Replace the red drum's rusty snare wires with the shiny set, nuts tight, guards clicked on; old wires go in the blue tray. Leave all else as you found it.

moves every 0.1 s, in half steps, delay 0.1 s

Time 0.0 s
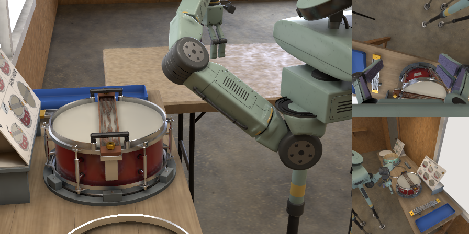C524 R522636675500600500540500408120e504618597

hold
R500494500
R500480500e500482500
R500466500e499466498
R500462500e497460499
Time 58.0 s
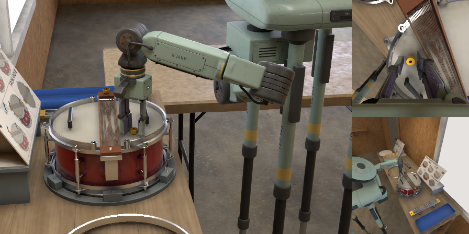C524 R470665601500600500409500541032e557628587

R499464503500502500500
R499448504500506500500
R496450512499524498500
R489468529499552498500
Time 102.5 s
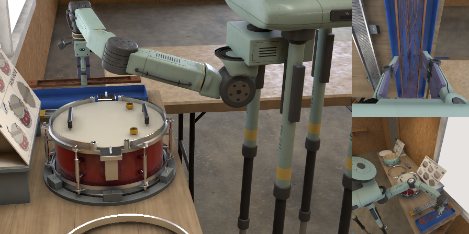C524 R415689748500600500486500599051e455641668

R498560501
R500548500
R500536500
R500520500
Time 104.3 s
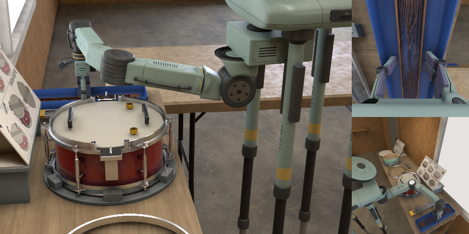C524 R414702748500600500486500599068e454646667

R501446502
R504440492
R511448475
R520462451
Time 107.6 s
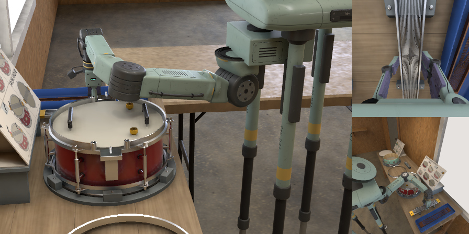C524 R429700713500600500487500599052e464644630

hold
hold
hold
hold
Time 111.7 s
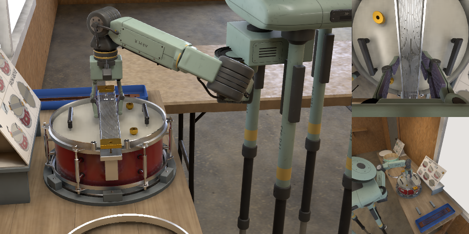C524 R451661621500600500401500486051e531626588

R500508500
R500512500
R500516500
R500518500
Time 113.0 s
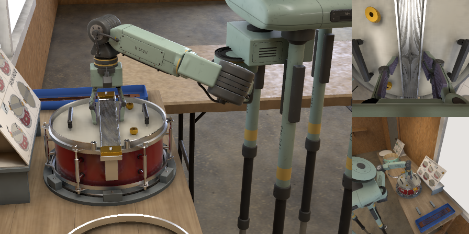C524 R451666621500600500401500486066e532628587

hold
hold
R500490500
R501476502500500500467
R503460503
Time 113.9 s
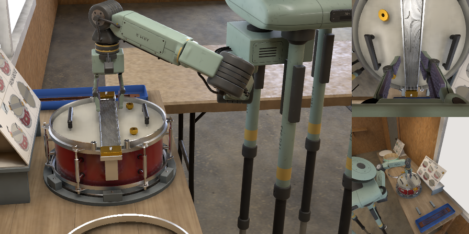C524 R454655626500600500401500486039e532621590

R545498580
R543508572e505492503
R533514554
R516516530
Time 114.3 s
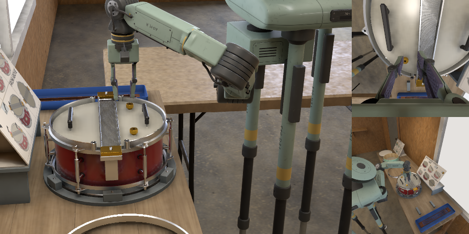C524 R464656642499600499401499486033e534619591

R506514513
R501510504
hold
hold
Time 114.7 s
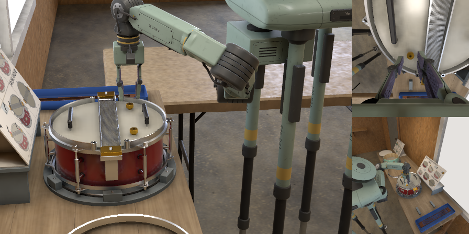C524 R465658644500600500401500486033e534619591

hold
hold
R500506500
R500514500
R499526498
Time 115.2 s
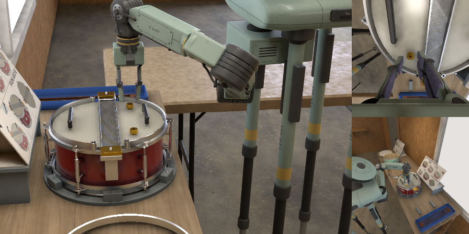C524 R464659644500600500401500486033e534620591

R499532498
R500526500
R500518500
hold
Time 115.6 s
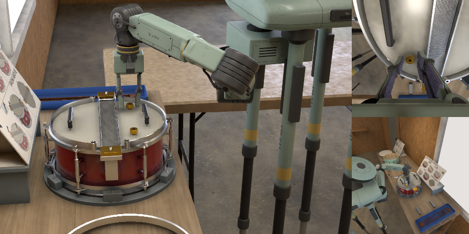C524 R464665644500600500401500486033e534622589

hold
R500500500500502500479
hold
R500500500500500500500
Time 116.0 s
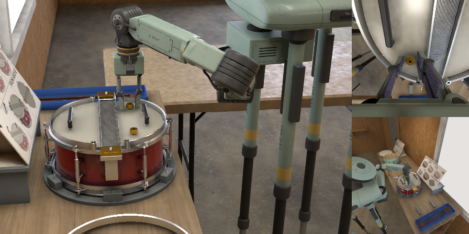C524 R464665644500600500401500487026e534622589

hold
hold
hold
hold
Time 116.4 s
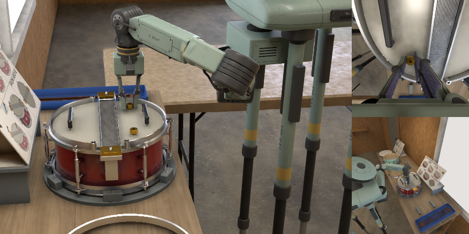C524 R464665644500600500401500487020e534622589

hold
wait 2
R500492500
R499480503
R496468506
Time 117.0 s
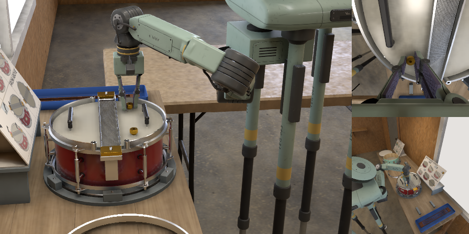C524 R464663644500600500401500487020e534621590

R491462511
R475470527
R462484544e444482521
R451494556e418502519
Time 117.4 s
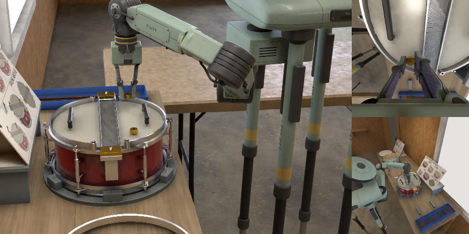C524 R461657648500600500401500487019e527616594

R448500559e414508520
R450502559e427494528
R453502556501498502500e439488533
R463506542e456494525
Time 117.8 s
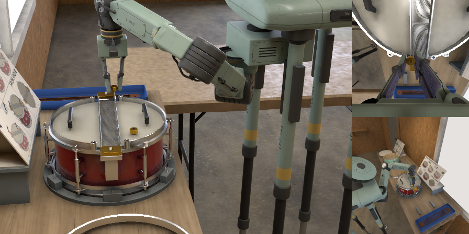C524 R448657663501600500401500486019e510616600

R476510529e462510513
R488510515e472524499
R497510503e484524495
hold
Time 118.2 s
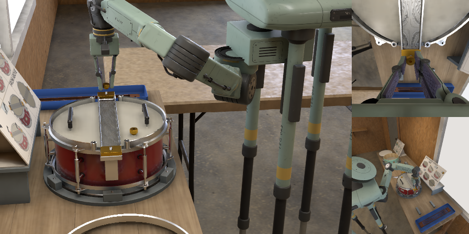C524 R445659667500600500401500486019e503619601

hold
R500500500
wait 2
R500502500
R500504500
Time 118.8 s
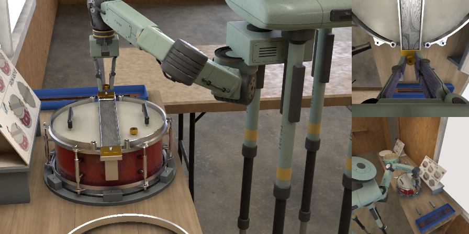C524 R445660667500600500401500486019e503620601

R500506500
hold
R500506500
R500508500
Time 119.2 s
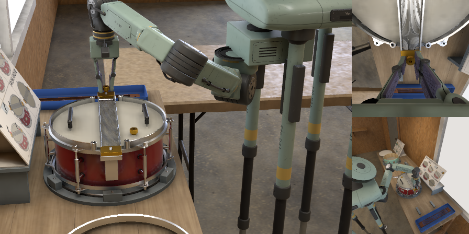C524 R445661667500600500401500486019e503620601

R500508500
R500504500
hold
hold
R500504500500544500500
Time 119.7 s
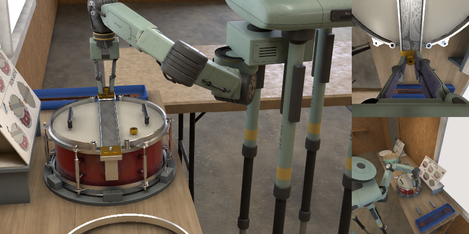C524 R445662667500600500401500486019e503620600

R500504500500586500500
R500504500500600500500e468554492
R500504500500604500500e477538495
R500504500500604500500e491516499
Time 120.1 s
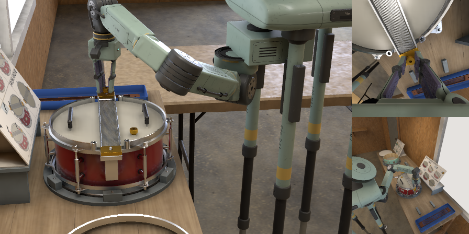C524 R445662667500600500415500553019e498629599

R500504500500606500500e500502500
R500504500500604500500e500502500
R500504500500604500500e500500500
R502504499500602500500e502498499
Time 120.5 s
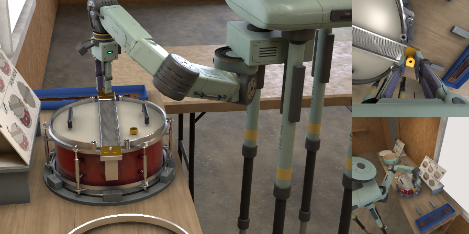C524 R445662667500600500469500595019e498629599

R502504499500602500500e499506498
R502504499499604498500e499498503
R502504499499604498500e500500500
R502504499500604500500e500500500
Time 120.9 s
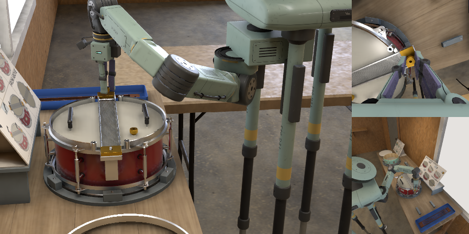C524 R445662667500600500553500585019e498629599

R502504499500604500500e502498499
R502504499498602501500e500502500
R502504499498602501500e503496501
R502502499499604498500e500500500
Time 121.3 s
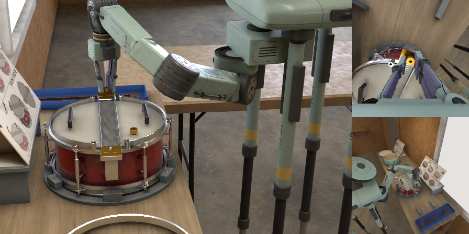C524 R445662667499600500597501523019e498629599

R502502499499604498500e498500501
R502502499500604500500e502498499
R502502499500604500500e500502500
R502502499498602501500e502498499
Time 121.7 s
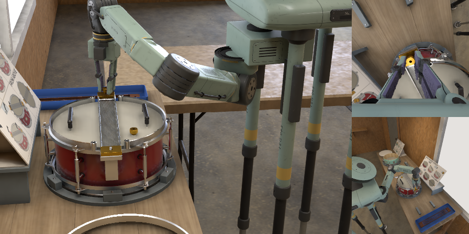C524 R445662667500600501590501457019e498629599

R502502499498604501500e500500500
R502502499500604500500e500500500
R501502497499604498500e496508499
R501502497497602499500e496504501
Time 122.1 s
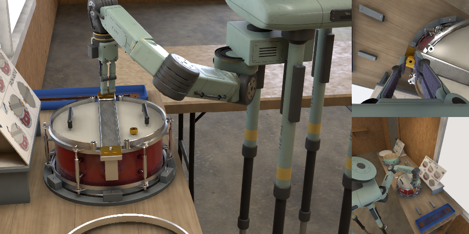C524 R445662667500600500524500403019e498629599

R501502497498604501500e502498499
R502502499500602500500e498502501
R502502499498594501510
R501502497498560501507
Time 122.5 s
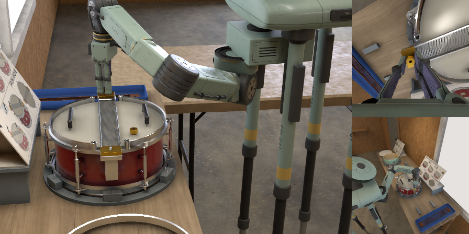C524 R445662667500600500458500409019e497631599

R499502498500522500500
hold
R501500502499492498500
R501500502499452498500
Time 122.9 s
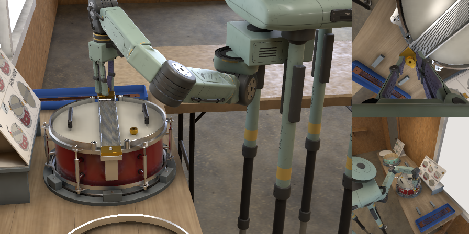C524 R445662667500600500442500418027e496633599

R500500500500412500500e528454501
R499500498501394502500
R500500500500390500500
R500500500500390500500e521466508
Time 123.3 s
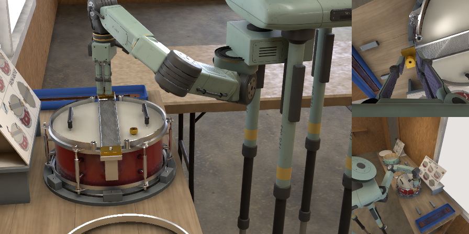C524 R445662667500600500514500401027e502623600

R500498500500390500500e511484503
R500500500500392500500e502498499
R500500500500394500500e499502498
R500500500501390502500e502502499
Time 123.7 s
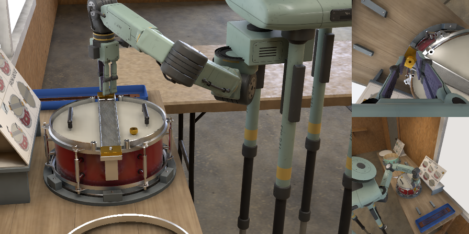C524 R445662667500600500576500435027e503621600

R500500500501390502500e502502499
R500500500500392500500e495508497
R500500500502394499500e500500500
R500500500500392500500e503496501
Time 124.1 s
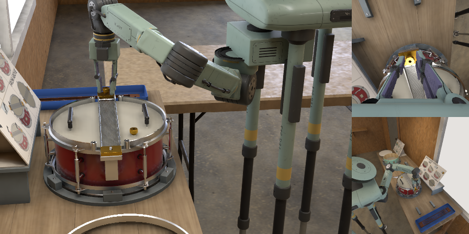C524 R445662667500600500599500512027e503621600

R500500500500390500500e497504499
R500500500500392500500e500498500
R500500500500390500500e503496501
R500500500500392500500e497504499
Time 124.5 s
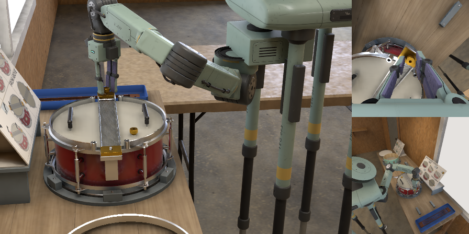C524 R445662667500600500557500582027e503620600

R500500500500392500500e500500500
R500500500500392500500e503496501
R500500500500390500500e497504499
R500500500500392500500e502498499
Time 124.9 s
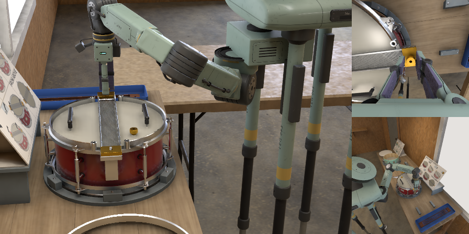C524 R445662667500600500478500598027e503621600

R500500500500390500500e503496501
R500500500500394500500e497506499
R500500500500390500500e500500500
R500500500500392500500e504494501
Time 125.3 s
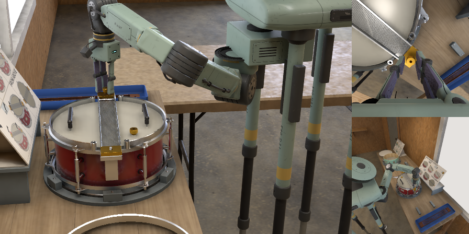C524 R445662667500600500414500550027e503621600

R501500502500392500500e509484503
R500502500500404500500e504494501
R499502498500420500486
R498500501500454500500
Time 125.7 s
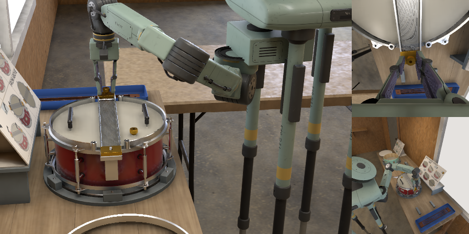C524 R445662667500600500403500476027e505618601

R500498500500484500500
R500500500
hold
R500500500500502500492
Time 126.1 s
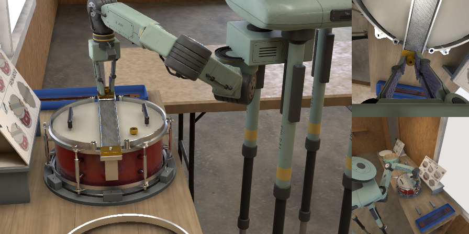C524 R445662667500600500407500463020e505617601

hold
hold
R500500500500544500500e483528493
R500500500500590500500
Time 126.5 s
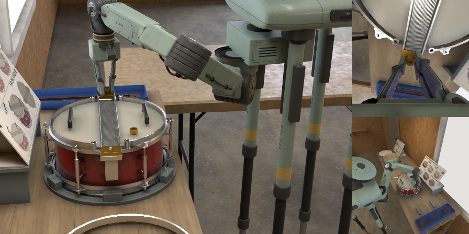C524 R445662667500600500403500476019e504619601

R500500500500606500500
R500500500500608500500e466554492
R500500500500606500500e478536497
R500500500500608500500e489516499
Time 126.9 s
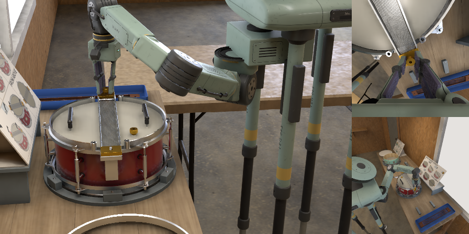C524 R445662667500600500416500554019e498629599

R500500500500608500500e500500500
R500500500500606500500e500500500
R500500500500606500500e500500500
R500500500500608500500e504492501
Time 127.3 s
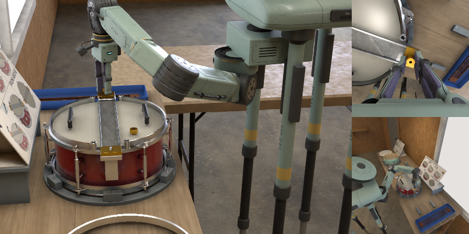C524 R445662667500600500473500596019e498630599

R500500500500604500500e501496502
R502500499500608500500e500500500
R502500499500608500500e502498499
R502500499500608500500e498504501
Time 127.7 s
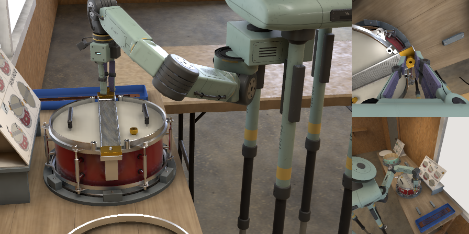C524 R445662667500600500559500581019e498629599

R502500499500606500500e500500500
R502500499500606500500e500500500
R502500499500606500500e500500500
R502500499500610500500e502500499
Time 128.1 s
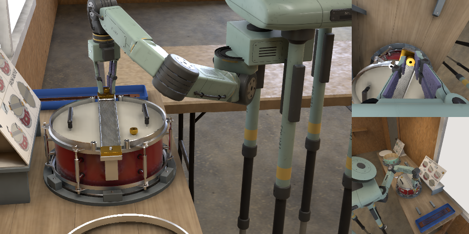C524 R445663667500600500597500523019e498629599

R502500499500608500500e498504501
R501500497500608500500e499498503
R501498497500606500500e500500500
R501498497498608501500e500500500
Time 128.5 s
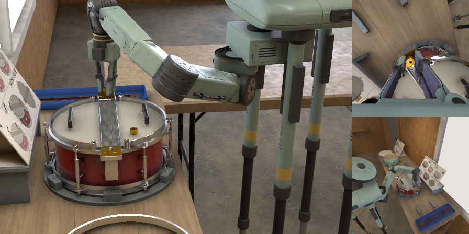C524 R445663667500600500584500445019e498630599

R499498498500608500500e500498500
R499498498500606500500e502496499
R499498498498604501500e504492501
R499498498500604500500e498504501
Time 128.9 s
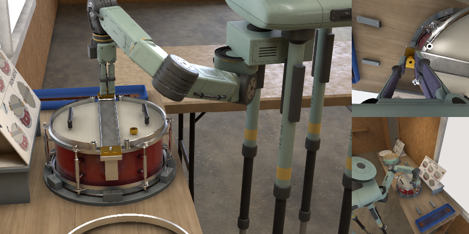C524 R445663667500600500516500401019e498629599

R499498498500604500500e497506499
R499498498501600502510
R499498498501562502507
R498500501500522500500
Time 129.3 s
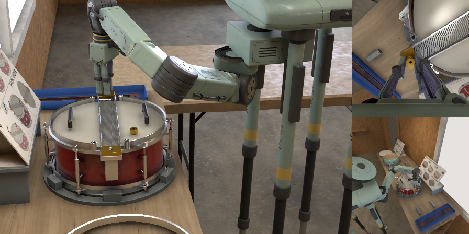C524 R445662667500600501446500416024e496633599

hold
R500500500500492500500e506490500
R500500500500454500500e517472501
R502500499500414500500
